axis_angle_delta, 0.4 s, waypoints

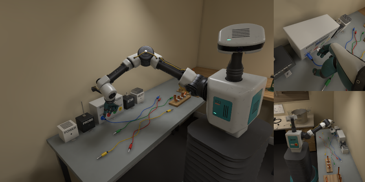R 425 -568 96, 29 -15 -95, -79 -59 -15, 47, tips 15 16 124, 24 78 125, 6 78 125, -10 41 65, -21 40 59. Base. Camera 812 315 661, -53 -74 -40, -80 60 -4

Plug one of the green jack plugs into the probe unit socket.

position: 1.1 3.1 0.4; rotation: -0.37 0.16 0.91 31.8; gripper: 4.8; thumb: 0.0 -0.1 0.0; index: 0.0 0.0 0.0; middle: 0.0 0.0 0.0; ring: 0.0 -0.1 0.0; little: 0.0 -0.1 0.1
base: 0.0 0.0 0.0
